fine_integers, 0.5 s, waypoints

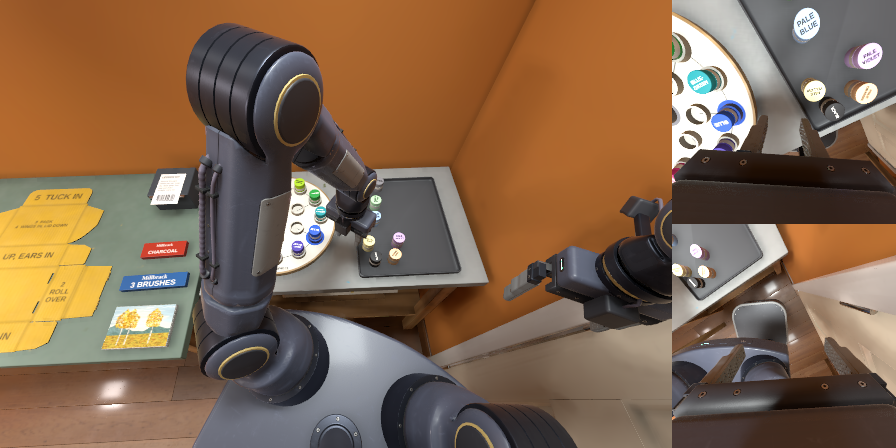R 261 -229 313, 0 0 -100, 0 -100 0, 110. L 381 130 90, 0 1 -100, -19 -98 -1, 44. Base. Head 22 58. Camera 35 25 729, 49 20 -85, 38 -93 0
26130,-22874,31345,-31411,-1,30,11000,38086,13033,8994,-31203,3007,57,4361,0,0,0,3862,10145

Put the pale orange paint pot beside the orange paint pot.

26133,-22937,31330,-31406,-1,15,11000,40098,65,7190,-31006,4965,38,4361,-17,-4,3,3851,10142
